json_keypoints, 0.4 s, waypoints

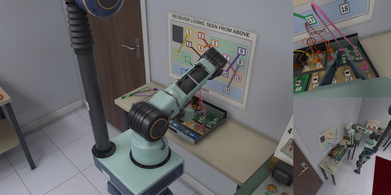R 552 199 79, 89 1 -46, 1 -100 0, 18. Base. Camera -427 -572 991, 52 65 -55, 75 -66 -6
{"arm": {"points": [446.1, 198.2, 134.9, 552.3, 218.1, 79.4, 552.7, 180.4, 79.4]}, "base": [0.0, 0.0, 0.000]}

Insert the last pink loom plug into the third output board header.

{"arm": {"points": [446.3, 197.4, 128.4, 548.3, 207.6, 65.3, 548.4, 187.6, 65.4]}, "base": [-0.6, 0.5, 0.000]}
